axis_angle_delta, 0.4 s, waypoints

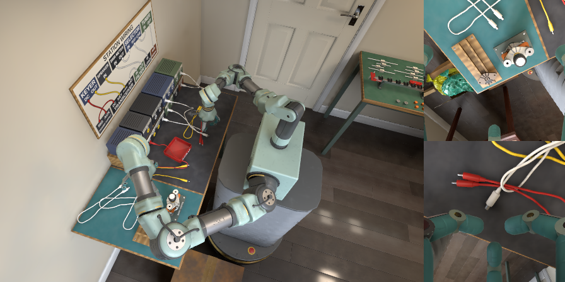R 371 -214 91, 0 0 -100, -3 -100 0, 28, tips 0 -22 133, 19 11 133, -19 11 133. L 458 282 310, 0 0 -100, 0 -100 0, 142, tips 0 82 147, 71 -41 147, -71 -41 147. Base. Camera 152 599 1190, 12 -55 -83, -95 -29 5

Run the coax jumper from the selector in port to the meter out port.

right position: -0.5 -0.1 -9.3; rotation: 0.08 -0.08 -0.99 2.9; gripper: 3.0; thumb: 0.0 -0.1 0.0; index: 0.1 0.0 0.0; middle: -0.1 0.1 0.0
left position: 0.0 0.0 0.0
base: 0.0 0.0 0.0
